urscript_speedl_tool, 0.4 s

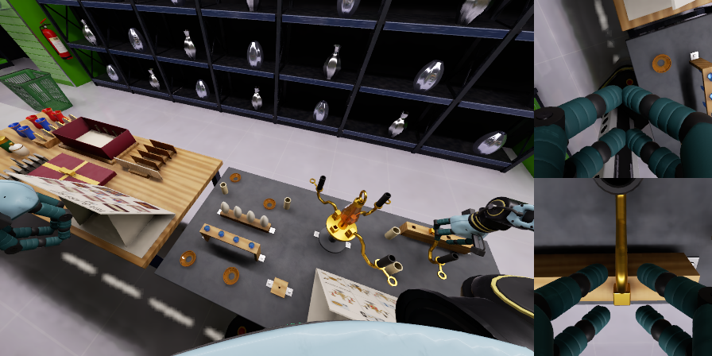R 631 625 257, 5 99 15, -94 0 35, 20, tips 18 -18 131, 19 18 131, -19 18 131, -19 -18 131. L -415 337 143, 0 100 0, 62 0 79, 0, tips 19 6 130, 19 -7 131, -19 -4 130, -19 9 130. Base. Head -10 50. Camera 736, 0 77 64, 100 0 0

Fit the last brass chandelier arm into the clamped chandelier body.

speedl(in_tool([0.007, -0.001, 0.067, 0.00, 0.00, 0.00]), a=5) # right
rq_move(205) # right
set_thumb([0.000, 0.000, 0.000]) # right
set_index([0.000, 0.000, 0.000]) # right
set_middle([0.000, 0.000, 0.000]) # right
set_ring([0.000, 0.000, 0.000]) # right
speedl(in_tool([0.000, -0.001, 0.000, 0.00, 0.00, 0.00]), a=5) # left
rq_move(255) # left
set_thumb([0.000, 0.000, 0.000]) # left
set_index([0.000, 0.000, 0.000]) # left
set_middle([0.000, 0.000, 0.000]) # left
set_ring([0.000, 0.000, 0.000]) # left
set_base([0.000, 0.000, 0.000])
set_head([0.00, 0.00])
